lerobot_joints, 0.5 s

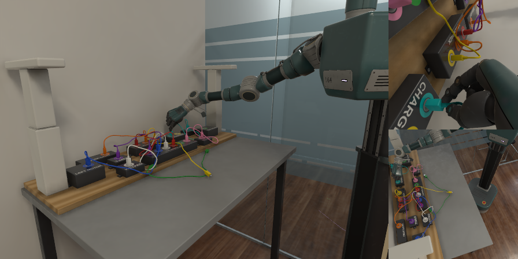R joints 47 47 -16 28 90 -52 -117, 644 -580 99, 47 -36 -81, 63 78 2, 0, tips 12 44 123, 24 50 124, 7 45 63, -10 43 56, -22 42 51. Torso joints 752. Base. Camera 557 719 402, -4 -97 -23, -100 4 -1
{"j1.pos": 46.6, "j2.pos": 47.2, "j3.pos": -16.4, "j4.pos": 28.3, "j5.pos": 90.4, "j6.pos": -52.3, "j7.pos": -116.9, "grip.pos": 0, "thumb_x.pos": 12.1, "thumb_y.pos": 43.8, "thumb_z.pos": 123.1, "index_x.pos": 24.1, "index_y.pos": 49.6, "index_z.pos": 124.5, "middle_x.pos": 6.6, "middle_y.pos": 45.5, "middle_z.pos": 62.6, "ring_x.pos": -10.1, "ring_y.pos": 42.9, "ring_z.pos": 55.9, "little_x.pos": -21.8, "little_y.pos": 41.8, "little_z.pos": 50.6, "t1.pos": 752.2, "forward.pos": 0.0, "left.pos": 0.0, "turn_left.pos": 0.0}

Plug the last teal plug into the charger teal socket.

{"j1.pos": 47.1, "j2.pos": 46.5, "j3.pos": -16.7, "j4.pos": 25.3, "j5.pos": 89.7, "j6.pos": -52.3, "j7.pos": -118.9, "grip.pos": 0, "thumb_x.pos": 17.0, "thumb_y.pos": 57.6, "thumb_z.pos": 117.8, "index_x.pos": 19.1, "index_y.pos": 37.6, "index_z.pos": 118.5, "middle_x.pos": 6.6, "middle_y.pos": 45.5, "middle_z.pos": 62.5, "ring_x.pos": -10.3, "ring_y.pos": 43.1, "ring_z.pos": 55.6, "little_x.pos": -21.4, "little_y.pos": 41.7, "little_z.pos": 50.6, "t1.pos": 751.3, "forward.pos": -0.3, "left.pos": 0.0, "turn_left.pos": -0.2}
